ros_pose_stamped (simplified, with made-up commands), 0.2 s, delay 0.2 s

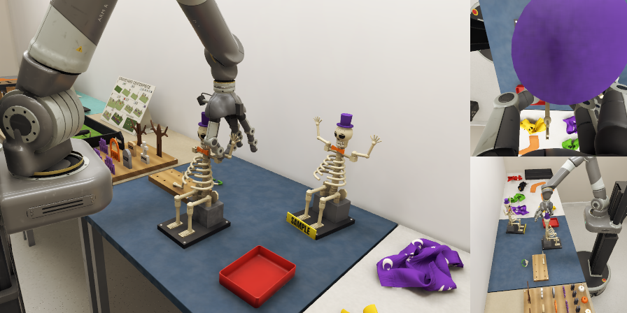R 512 33 278, 3 -2 -100, 98 21 3, 3, tips 0 -16 175, 30 95 176, 0 11 177, -30 95 176. Base. Camera -13 -755 636, 54 76 -37, 82 -56 5
pose: {position: {x: 0.5116, y: 0.0333, z: 0.2776}, orientation: {x: 0.630, y: 0.776, z: 0.002, w: 0.020}}
gripper: {position: 0.0035}
thumb: {thumb_x: 0.0000, thumb_y: -0.0158, thumb_z: 0.1754}
index: {index_x: 0.0303, index_y: 0.0948, index_z: 0.1759}
middle: {middle_x: 0.0000, middle_y: 0.0110, middle_z: 0.1774}
ring: {ring_x: -0.0303, ring_y: 0.0947, ring_z: 0.1761}
base: {forward: 0.0000, left: 0.0000, turn_left: 0.000}

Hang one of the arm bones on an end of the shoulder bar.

pose: {position: {x: 0.5116, y: 0.0334, z: 0.2778}, orientation: {x: 0.630, y: 0.776, z: 0.003, w: 0.020}}
gripper: {position: 0.0104}
thumb: {thumb_x: 0.0000, thumb_y: -0.0197, thumb_z: 0.1757}
index: {index_x: 0.0303, index_y: 0.0948, index_z: 0.1758}
middle: {middle_x: 0.0000, middle_y: 0.0152, middle_z: 0.1778}
ring: {ring_x: -0.0303, ring_y: 0.0944, ring_z: 0.1763}
